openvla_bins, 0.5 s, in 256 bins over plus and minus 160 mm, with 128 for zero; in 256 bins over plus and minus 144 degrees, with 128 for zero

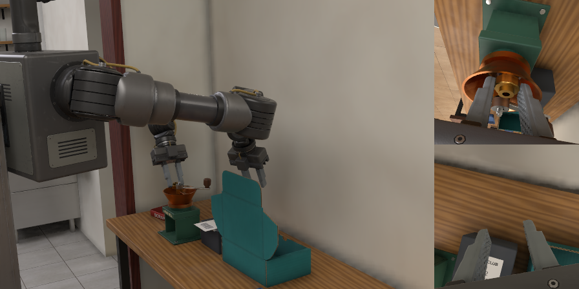R 118 113 1744, 28 81 52, 82 9 -57, 40. L -136 124 1876, 24 94 -26, 91 -12 40, 28. Base. Camera 664, -4 -98 -20

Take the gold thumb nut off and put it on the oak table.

128 128 128 128 128 128 94 120 95 124 134 132 127 1 128 128 128
